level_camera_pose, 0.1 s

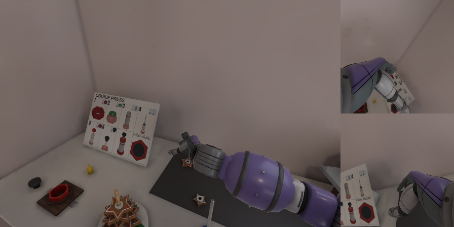R 26 389 501, -67 58 47, 58 0 81, 34, tips 15 12 124, 15 80 125, 7 43 74, -10 41 66. L -314 -45 259, 64 40 65, 72 0 -70, 96, tips 15 12 123, 21 -106 124, 4 -106 125, -13 -107 122. Base. Camera 549, 0 44 90, 100 0 0
R506597375433558547558500581034t500500500i500500500m500500500r500500500 L421489315564540565572500430096t500500500i500500500m500500500r500500500 B500500500

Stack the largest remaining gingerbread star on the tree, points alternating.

R515606381433559546557500582034m500501499
